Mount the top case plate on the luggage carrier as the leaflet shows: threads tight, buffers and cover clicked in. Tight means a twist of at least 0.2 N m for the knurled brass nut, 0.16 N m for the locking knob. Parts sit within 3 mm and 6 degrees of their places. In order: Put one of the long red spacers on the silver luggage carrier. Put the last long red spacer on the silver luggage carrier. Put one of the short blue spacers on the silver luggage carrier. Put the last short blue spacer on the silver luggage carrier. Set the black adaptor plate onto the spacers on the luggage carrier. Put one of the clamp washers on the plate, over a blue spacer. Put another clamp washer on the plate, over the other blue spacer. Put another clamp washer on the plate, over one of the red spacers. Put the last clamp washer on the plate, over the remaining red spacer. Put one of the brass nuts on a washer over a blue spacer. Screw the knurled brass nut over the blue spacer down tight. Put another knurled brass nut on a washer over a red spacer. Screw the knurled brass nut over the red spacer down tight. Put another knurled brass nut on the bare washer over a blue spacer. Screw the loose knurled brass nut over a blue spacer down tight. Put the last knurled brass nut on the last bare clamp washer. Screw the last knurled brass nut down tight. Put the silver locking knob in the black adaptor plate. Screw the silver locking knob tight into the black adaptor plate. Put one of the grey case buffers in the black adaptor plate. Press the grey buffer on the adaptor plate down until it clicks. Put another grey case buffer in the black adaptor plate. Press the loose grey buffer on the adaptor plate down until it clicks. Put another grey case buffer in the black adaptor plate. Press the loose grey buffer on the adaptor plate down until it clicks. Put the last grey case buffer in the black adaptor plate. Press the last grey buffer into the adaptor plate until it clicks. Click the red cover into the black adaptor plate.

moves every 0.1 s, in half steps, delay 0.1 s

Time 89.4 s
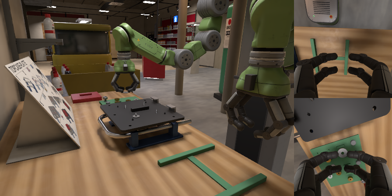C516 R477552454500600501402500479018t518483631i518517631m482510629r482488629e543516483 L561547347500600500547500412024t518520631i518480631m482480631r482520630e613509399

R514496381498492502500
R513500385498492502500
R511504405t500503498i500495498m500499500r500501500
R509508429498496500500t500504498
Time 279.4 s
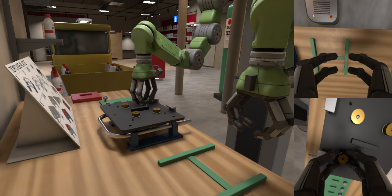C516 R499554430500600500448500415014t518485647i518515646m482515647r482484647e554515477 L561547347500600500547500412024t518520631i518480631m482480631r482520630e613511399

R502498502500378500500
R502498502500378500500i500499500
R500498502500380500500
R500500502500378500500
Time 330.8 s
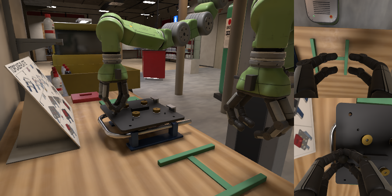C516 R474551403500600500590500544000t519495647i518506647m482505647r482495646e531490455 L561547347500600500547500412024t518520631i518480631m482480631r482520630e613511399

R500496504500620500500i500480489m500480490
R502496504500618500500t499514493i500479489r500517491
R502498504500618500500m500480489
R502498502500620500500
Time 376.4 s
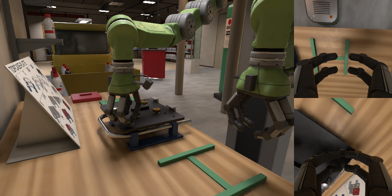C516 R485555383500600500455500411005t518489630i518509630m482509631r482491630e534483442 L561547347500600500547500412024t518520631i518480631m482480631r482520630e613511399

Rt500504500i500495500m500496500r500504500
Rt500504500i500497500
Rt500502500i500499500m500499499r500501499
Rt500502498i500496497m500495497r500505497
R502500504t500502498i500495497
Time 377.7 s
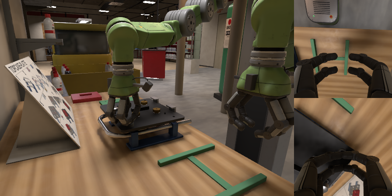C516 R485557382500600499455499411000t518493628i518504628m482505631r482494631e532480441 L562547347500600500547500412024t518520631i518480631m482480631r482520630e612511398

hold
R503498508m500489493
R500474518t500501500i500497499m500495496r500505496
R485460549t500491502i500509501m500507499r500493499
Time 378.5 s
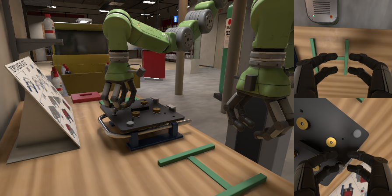C516 R479549400500600499455499411024t518480632i518519630m482519630r482481630e534494452 L561547347500600500547500412024t518520631i518480631m482480631r482520630e613511399

R456500622
R456508618
R458514616
R463520615
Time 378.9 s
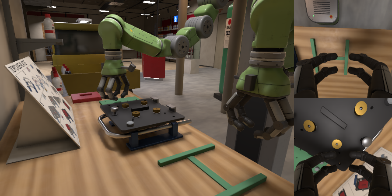C516 R469550427500600499455499411028t518478630i518522630m482522630r482478631e533503469 L561547347500600500547500412024t518520631i518480631m482480631r482520630e613511399

R465528609
R468534603
R466538599
R466542595
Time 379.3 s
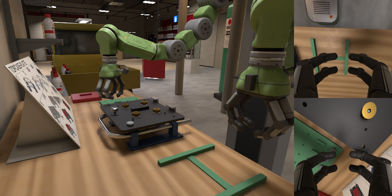C516 R463556447500600499455500411028t518478630i518522630m482522630r482478631e532506477 L561547347500600500547500412024t518520631i518480631m482480631r482520630e613511399

R469542593
R469542593
R469542593
R474534582
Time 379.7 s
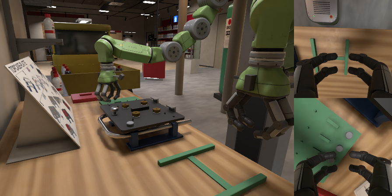C516 R455567469501600500455500411028t518478630i518522630m482522630r482478631e529508488 L561547347500600500547500412024t518520631i518480631m482480631r482520630e613511399

R479526566
R490516539
R497504514
hold
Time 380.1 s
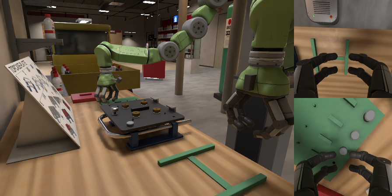C516 R452571478501600499455500411028t518478630i518522630m482522630r482478631e528507491 L561547347500600500547500412024t518520631i518480631m482480631r482520630e613511399

hold
hold
hold
R502498498
hold
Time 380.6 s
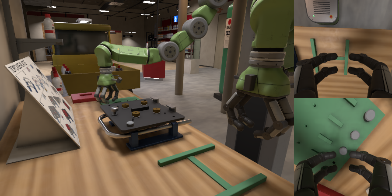C516 R452571478500600500455500411028t518478630i518522630m482522630r482478631e528508491 L561547347500600500547500412024t518520631i518480631m482480631r482520630e613511399

R502498498
hold
hold
R502510500
R502524502
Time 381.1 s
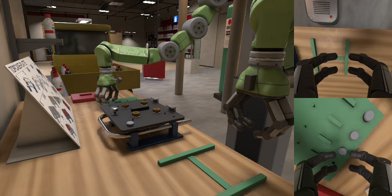C516 R452571477500600500455500411028t518478630i518522630m482522630r482478631e528508491 L561547347500600500547500412024t518520631i518480631m482480631r482520630e613511399

R502528502
R502522500
R502510500
R502502500
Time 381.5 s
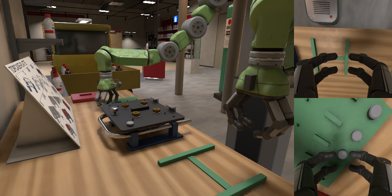C516 R451576477500600500455500411028t518478630i518522630m482522630r482478630e527508491 L561547347500600500547500412024t518520631i518480631m482480631r482520630e613511399

hold
hold
Rt500507500i500495500m500495500r500505500
Rt500511500i500489500m500489500r500511500
Rt500502499i500498499m500498499r500502499
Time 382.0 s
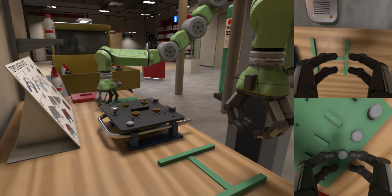C516 R451576477500600500455500411019t518483631i518518630m482518631r482482630e527508491 L561547347500600500547500412024t518520631i518480631m482480631r482520630e613511399

Rt500501498i500497498m500496497r500503498
Rt500503497i500494496m500493495r500503497
Rt500502499i500497499m500496498r500502499
R504486498
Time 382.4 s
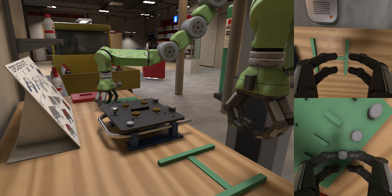C516 R451576477500600500455500411018t518483629i518517629m482518630r482486628e527508491 L561547347500600500547500412024t518520631i518480631m482480631r482520630e613511399

R505468492t500502499i500498499m500496498
R507450473m500498499
R511442447t500501500i500498499m500501500r500499501
R517440425t500501500m500501500r500499500
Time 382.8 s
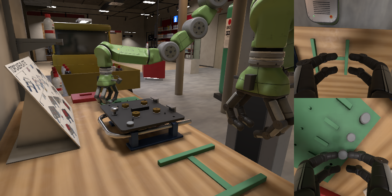C516 R453568472500600500455500411019t518483629i518518630m482514628r482486628e528507489 L561547347500600500547500412024t518520631i518480631m482480631r482520630e613511399

R516440417t500502499i500496498m500499499r500501499
R517444413t500503499m500498499
R519450407t500504498i500495498m500497499r500502499
R522464402
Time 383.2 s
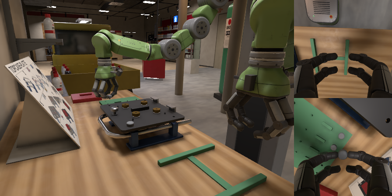C516 R456556453500600500455500411018t518483630i518517629m482513627r482487628e528504480 L561547347500600500547500412024t518520631i518480631m482480631r482520630e613511399

R522484396t500506498i500492497m500496499r500504499
R520498401
R518508421
R513508449m500498500r500502500
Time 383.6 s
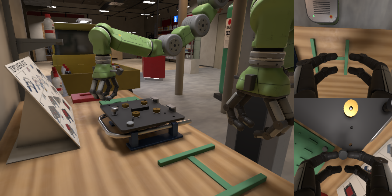C516 R459555435500600501455501411017t518484630i518517629m482510627r482490627e527500472 L561547347500600500547500412024t518520631i518480631m482480631r482520630e613511399

R506504479
hold
hold
hold
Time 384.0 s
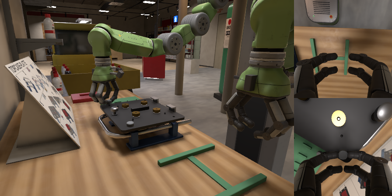C516 R460556430500600500455500411017t518484630i518517630m482509627r482491627e527499469 L561547347500600500547500412024t518520631i518480631m482480631r482520630e613511399

hold
hold
R500500504
hold
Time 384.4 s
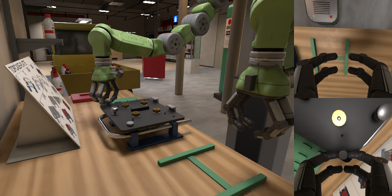C516 R460556430500600500455500411017t518484630i518517630m482509627r482491627e527499469 L561547347500600500547500412024t518520631i518480631m482480631r482520630e613511399

R502498504
hold
hold
R504500502
R504504504
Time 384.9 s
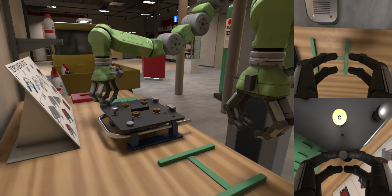C516 R460556431500600500455500411017t518484630i518517630m482509627r482491627e527499469 L561547347500600500547500412024t518520631i518480631m482480631r482520630e613511399

R504510504
R502512502
R502508502
R502502502
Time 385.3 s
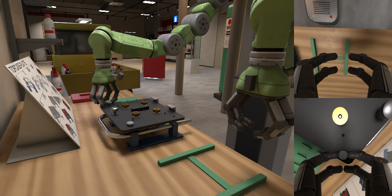C516 R460558431500600500455500411017t518484630i518517630m482509627r482491627e527499469 L561547347500600500547500412024t518520631i518480631m482480631r482520630e613511399

hold
hold
Rt500504498i500494498
Rt500501499i500498499
Rt500499500i500501500m500501500r500499500
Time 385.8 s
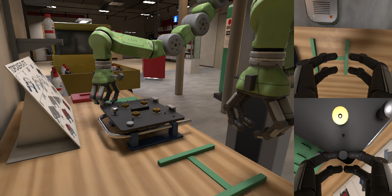C516 R460559431500600500455500411018t518484630i518518630m482509627r482491627e527500469 L561547347500600500547500412024t518520631i518480631m482480631r482520630e613511399

Rt500499500m500502500r500498500
R502496502t500498500i500502500m500503500r500497500
Rt500498500i500502500m500503500r500497500
Rt500496499i500503499m500503500r500496500
Rt500498500i500502500m500505501r500494501
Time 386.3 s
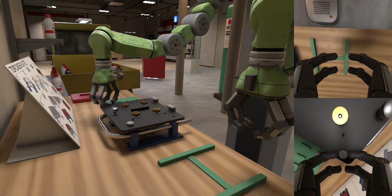C516 R460558431500600500455500411023t518481630i518520630m482512627r482488627e527500469 L561547347500600500547500412024t518520631i518480631m482480631r482520630e613511399

Ri500501500m500506502r500494502
Ri500498501m500506503r500495503
Ri500498501r500496503
R502494500m500503502
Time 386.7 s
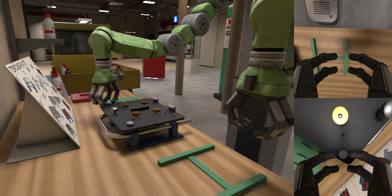C516 R460558431500600500455500411025t518479630i518520630m482518629r482482630e527500469 L561547347500600500547500412024t518520631i518480631m482480631r482520630e613511399

R502490500
R502484502
R502482502
R502486502
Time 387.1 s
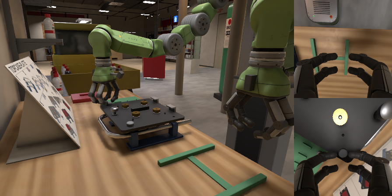C516 R460556431500600500455500411024t518480630i518520631m482520630r482480631e527499469 L561547347500600500547500412024t518520631i518480631m482480631r482520630e613511399

hold
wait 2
Rt500506500i500495500m500495500r500505500
hold
Ri500495500m500495500r500505500
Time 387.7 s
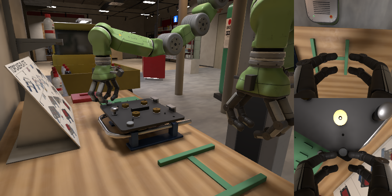C516 R460555431500600500455500411019t518483631i518518631m482518631r482482631e527499469 L561547347500600500547500412024t518520631i518480631m482480631r482520630e613511399

Rt500503500i500495500m500495500r500505500
Rt500502500i500495500m500495500r500505500
Rt500503500i500495500m500495500r500505500
Rt500503500i500495500m500495500r500505500
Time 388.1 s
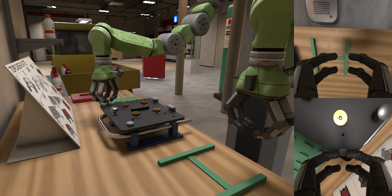C516 R460555431500600500455500411009t518487631i518512631m482512631r482488631e527499469 L561547347500600500547500412024t518520631i518480631m482480631r482520630e613511399

Rt500504500i500495500m500495500r500505500
Rt500504500i500495500m500495500r500505500
Rt500504500i500496500m500496500r500504500
R502500500t500504500
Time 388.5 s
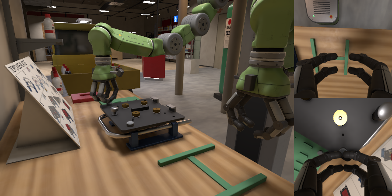C516 R460555431500600500455500411000t518491631i518506631m482507631r482493631e527499469 L561547347500600500547500412024t518520631i518480631m482480631r482520630e613511399

Rt500500499i500499499m500498499r500502499
Rt500502498i500495497m500495497r500505497
R502500502
R502504502r500505497
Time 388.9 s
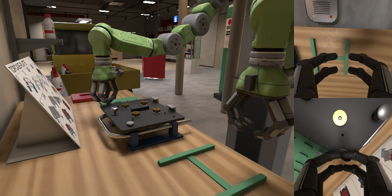C516 R460555431500600500455500411000t518492630i518505631m482506631r482494631e527499469 L561547347500600500547500412024t518520631i518480631m482480631r482520630e613511399

R502510502
R502514502
R502518504t500504498i500493497m500492496r500508496
R502522504t500507497i500490495m500488493r500512493
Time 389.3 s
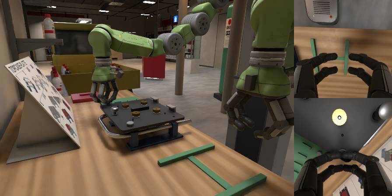C516 R460557430500600499455499411000t518492629i518504629m482506631r482494631e526499469 L562547347500600500547500412024t518520631i518480631m482480631r482520630e613511399

R502526504
R502526504
hold
hold
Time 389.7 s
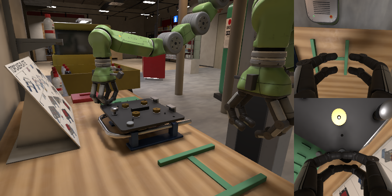C516 R460557430500600499455499411000t518493628i518504628m482506631r482494631e526498469 L562547347500600500547500412024t518520631i518480631m482480631r482520630e612511398

R501498508m500489493
R502478518t500501500i500497499m500495496r500505496
R497474552t500492502i500509501m500507499r500493499
R496484586t500486502i500517501m500515500r500485500
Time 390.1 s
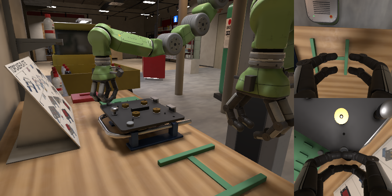C516 R459555432501600500455500411000t518492630i518504630m482506630r482494631e526499470 L561548347500600500547500412024t518520631i518480631m482480631r482520630e612511398

R498508604t500487502i500517501m500515500r500484500
R498528604m500511501
R497550594t500497499r500495500
R494562582
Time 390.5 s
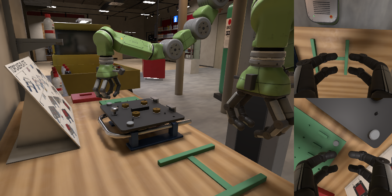C516 R458558453500600499455499411027t518478632i518521630m482521630r482479630e529505480 L562547347500600500547500412024t518520631i518480631m482480631r482520630e613511399

R493562568
R497552554
R501530530
hold
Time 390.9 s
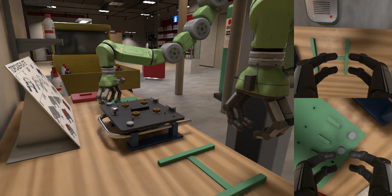C516 R457570466501600500455500411028t518478630i518522630m482522631r482478630e532510487 L561547347500600500547500412024t518520631i518480631m482480631r482520630e613511399

R504498502
hold
hold
hold
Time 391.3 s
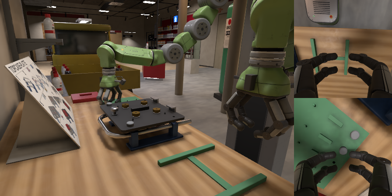C516 R457570467500600500455500411028t518478630i518522630m482522631r482478630e532510487 L561547347500600500547500412024t518520631i518480631m482480631r482520630e613511399

hold
R502500500
hold
R502498500
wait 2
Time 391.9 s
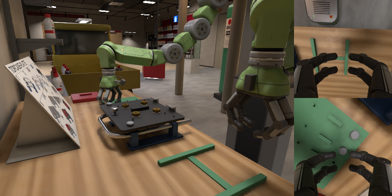C516 R457570466500600500455500411028t518478630i518522630m482522631r482478630e532510487 L561547347500600500547500412024t518520631i518480631m482480631r482520630e613511399

R502512500
R502524500
R502528500
R500520500
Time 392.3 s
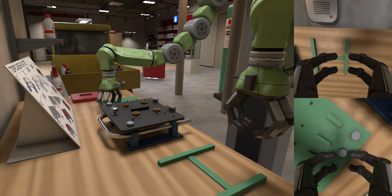C516 R457574466500600500455500411028t518478630i518522630m482522631r482478630e532510487 L561547347500600500547500412024t518520631i518480631m482480631r482520630e613511399

R502512500
hold
hold
Rt500504500i500498500m500497500r500502500
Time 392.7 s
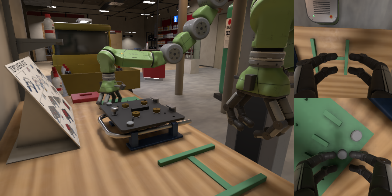C516 R457576466500600500455500411028t518478630i518522630m482522631r482478630e532510487 L561547347500600500547500412024t518520631i518480631m482480631r482520630e613511399

Rt500509500i500492500m500491500r500508500
Rt500501500i500499500m500499499r500501500
Rt500501499i500497499m500497498r500503499
Rt500502498i500495497m500494496r500504497
Rt500504498i500493497m500493497r500506497
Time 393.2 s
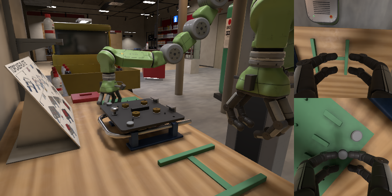C516 R457576466500600500455500411020t518482630i518518630m482518630r482482630e532510487 L561547347500600500547500412024t518520631i518480631m482480631r482520630e613511399

R502496502t500503499i500496499m500495498r500503499
R506478501t500504499i500496499m500494498r500502500
R514458497m500493497
R533442487i500496498m500498499
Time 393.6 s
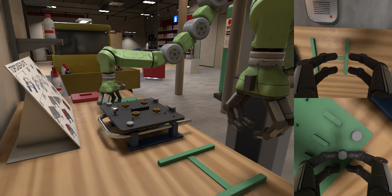C516 R457574466500600500455500411018t518483630i518517630m482513628r482487628e533511487 L561547347500600500547500412024t518520631i518480631m482480631r482520630e613511399

R555438477i500495497m500499499
R565436470t500504498i500494497m500499500r500502499
R569442469
R576454465t500506497i500491497m500496499r500504499
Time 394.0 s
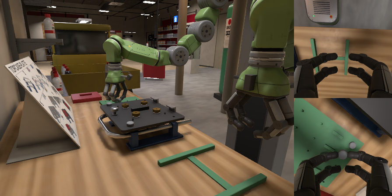C516 R467563462499600500455499411018t518483630i518517629m482512627r482488628e539513486 L561547347500600500547500412024t518520631i518480631m482480631r482520630e613511399

R582466464
R586480462
R586492462
R576502467
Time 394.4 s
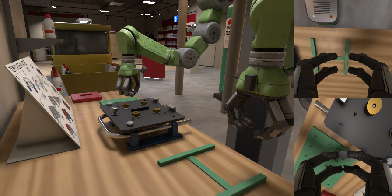C516 R485555454499600500455499411017t518484630i518517630m482508626r482491627e553517486 L561547347500600500547500412024t518520631i518480631m482480631r482520630e613511399

R559508476
R533508487
R513502495t500505499i500494498m500502502r500498502
Rt500503500i500496499m500504503r500496503
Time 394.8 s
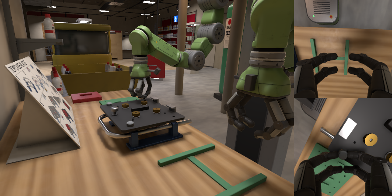C516 R495556449499600500455500411017t518484630i518517630m482508626r482492627e558518487 L561547347500600500547500412024t518520631i518480631m482480631r482520630e613511398

Rt500503499r500496502
R502500502m500503501
R502502502
R504506502
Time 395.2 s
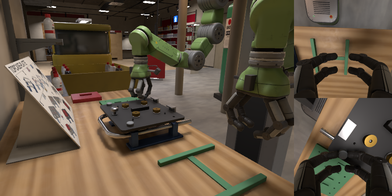C516 R495556449500600500455500411018t518484631i518517631m482512629r482488629e558518486 L561547347500600500547500412024t518520631i518480631m482480631r482520630e613511399

R502510502
R502512502
R502508502
hold
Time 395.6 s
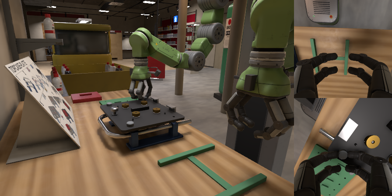C516 R495559449500600500455500411018t518483631i518517631m482512629r482487629e559519487 L561547347500600500547500412024t518520631i518480631m482480631r482520630e613511399

hold
Rt500503499i500496499
Rt500501500i500499500
Rt500499500i500501500
Rt500499500m500502500r500498500
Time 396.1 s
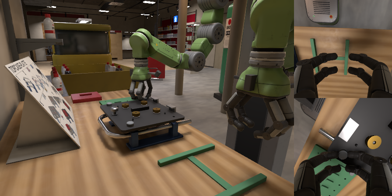C516 R495559449500600500455500411018t518483631i518517631m482512629r482487629e559519487 L561547347500600500547500412024t518520631i518480631m482480631r482520630e613511399

Rt500498499i500502499m500503500r500497500
Rt500497500i500503500m500504500r500496500
Rt500497500i500504500
Rt500498500i500502500m500504501r500496501
Ri500499500m500504501
